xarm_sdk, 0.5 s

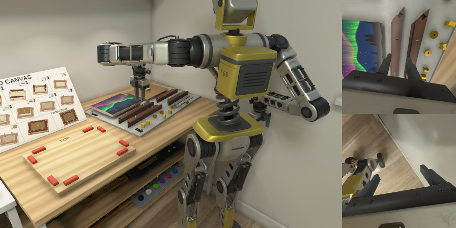R 112 -307 -15, -1 -20 -98, 11 -97 20, 110. L 449 277 95, 1 1 -100, -89 -45 -1, 39. Base. Camera -756 550 637, 83 -32 -46, -34 -94 4
right.set_servo_cartesian([112.2, -307.1, -15.3, 168.6, 2.1, 5.9])
right.set_gripper_position(850)
left.set_servo_cartesian([449.1, 276.6, 95.3, -179.2, -0.1, -63.0])
left.set_gripper_position(305)
base.move(0.0, 0.0, 0.0)

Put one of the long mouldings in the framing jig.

right.set_servo_cartesian([112.4, -307.2, -15.5, 168.6, 2.1, 5.9])
left.set_servo_cartesian([455.7, 291.6, 70.7, -180.1, 0.0, -54.0])
